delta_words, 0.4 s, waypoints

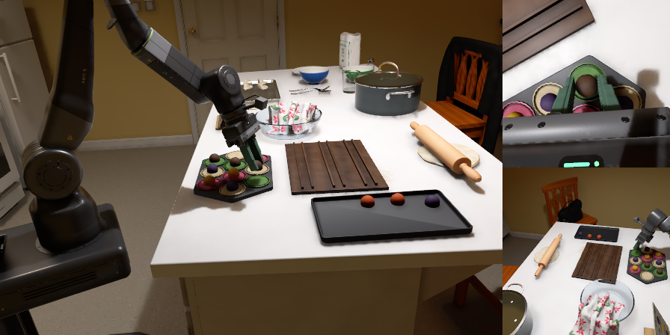R -18 434 958, 33 93 -15, -41 0 -91, 30. Base. Camera 503, -3 42 91, 100 7 0

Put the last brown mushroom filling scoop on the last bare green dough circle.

R left 1 down 3 away 2 tipaway 0 close 1
